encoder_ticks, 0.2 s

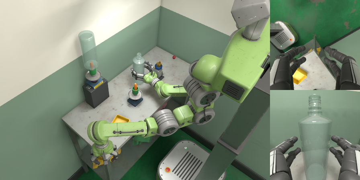R joints -43 -14 31 72 73 63 -17, 582 -7 135, 98 -19 0, -19 -98 1, 92, tips 19 -55 146, 18 53 146, -18 51 146, -18 -51 146. L joints 60 -12 82 42 121 147 -63, 298 571 131, 0 0 -100, 56 83 0, 53, tips 18 35 146, 18 -34 146, -18 -34 146, -18 34 146. Torso joints 752. Base. Camera -117 832 1178, 43 -49 -76, -75 -67 1
1560,1884,2405,2873,2873,2762,1859,92,19,-55,146,18,53,146,-18,51,146,-18,-51,146,2729,1908,2986,2528,3420,3721,1327,53,18,35,146,18,-34,146,-18,-34,146,-18,34,146,752,0,0,2048

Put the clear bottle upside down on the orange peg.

1570,1890,2405,2868,2880,2747,1862,84,19,-51,146,18,47,146,-18,45,146,-18,-45,146,2729,1908,2987,2528,3420,3721,1327,54,18,35,146,18,-34,146,-18,-35,146,-18,34,146,752,0,0,2048
